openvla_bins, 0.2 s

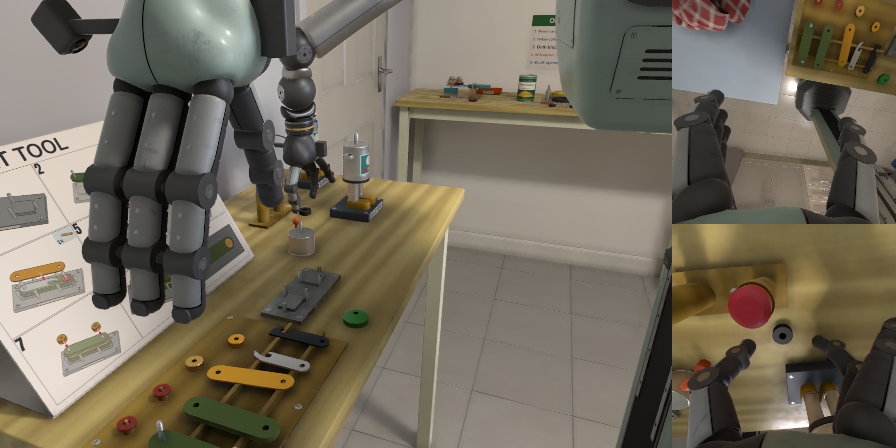R -69 -57 1113, 4 91 42, 38 -40 83, 66, tips 0 -43 145, 23 103 129, 0 41 146, -23 102 129. L -72 1 313, 2 92 39, 30 -38 88, 126, tips 0 76 145, 23 -74 147, 0 -74 147, -23 -74 147. Base. Camera 1269, -1 -92 -39

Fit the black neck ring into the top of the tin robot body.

128 131 129 128 128 128 125 128 131 128 128 128 128 128 125 128 128 128 128 128 128 128 128 128 128 255 128 128 128 128 128 128 128 128 128 128 128 128 128 128 128
